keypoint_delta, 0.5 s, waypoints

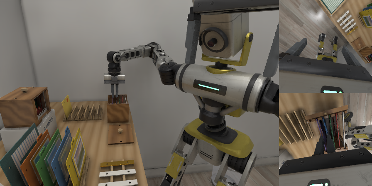R -128 313 834, 0 100 0, 99 0 15, 10. L 138 32 256, 0 100 0, -67 0 74, 110. Base. Camera 448, 1 33 94, 100 -4 0

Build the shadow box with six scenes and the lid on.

R398474496500500500500499500 L500500500 B500500500
